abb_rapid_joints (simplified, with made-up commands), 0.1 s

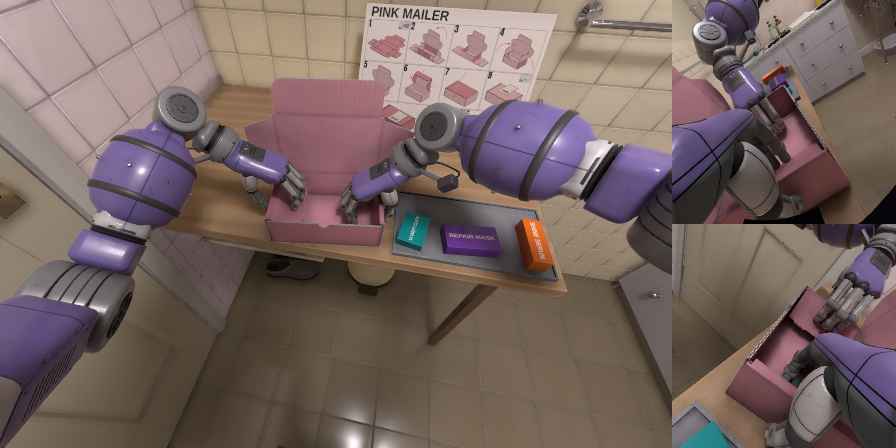R joints 103 26 -91 74 108 -57 -59, 531 -16 839, 1 -4 -100, -11 99 -4, 46, tips 15 16 124, 21 78 126, 4 78 125, -13 78 121. L joints 62 28 -15 84 78 -96 -64, 518 165 871, 1 -14 -99, -6 99 -14, 41, tips 15 -20 124, 21 -75 125, 4 -76 125, -12 -75 121. Torso joints 413. Base. Head 7 53. Camera 165 9 1286, 60 7 -79, 12 -99 0
T_ROB_R: MoveAbsJ [102.5,26.2,-91.3,74.3,108.5,-57.4,-58.7], v10, fine, tool0;
T_ROB_R: g_MoveTo 46.3;
T_ROB_R: Set_thumb [15.0,16.4,123.8];
T_ROB_R: Set_index [20.8,77.9,125.7];
T_ROB_R: Set_middle [3.6,77.7,125.1];
T_ROB_R: Set_ring [-12.8,77.9,121.1];
T_ROB_L: MoveAbsJ [62.4,28.0,-14.7,84.0,77.7,-95.9,-64.5], v10, fine, tool0;
T_ROB_L: g_MoveTo 40.5;
T_ROB_L: Set_thumb [15.3,-19.7,124.0];
T_ROB_L: Set_index [21.4,-74.9,125.2];
T_ROB_L: Set_middle [3.9,-75.5,125.4];
T_ROB_L: Set_ring [-12.1,-75.1,121.3];
Set_torso [413.4];
Set_base [0.0,0.0,0.0];
Set_head [7.0,52.6];

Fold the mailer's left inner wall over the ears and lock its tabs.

T_ROB_R: MoveAbsJ [102.2,25.7,-92.3,73.6,107.3,-57.4,-58.5], v80, fine, tool0;
T_ROB_R: g_MoveTo 47.2;
T_ROB_R: Set_thumb [15.0,17.0,123.8];
T_ROB_R: Set_index [21.5,79.0,126.1];
T_ROB_R: Set_middle [3.9,77.8,124.7];
T_ROB_R: Set_ring [-12.9,78.0,121.1];
T_ROB_L: MoveAbsJ [62.8,28.2,-15.7,84.4,76.1,-95.9,-63.6], v50, fine, tool0;
T_ROB_L: g_MoveTo 40.1;
T_ROB_L: Set_thumb [15.4,-19.6,124.0];
T_ROB_L: Set_index [21.7,-74.6,125.3];
T_ROB_L: Set_middle [3.9,-74.2,124.9];
T_ROB_L: Set_ring [-12.1,-75.4,121.3];
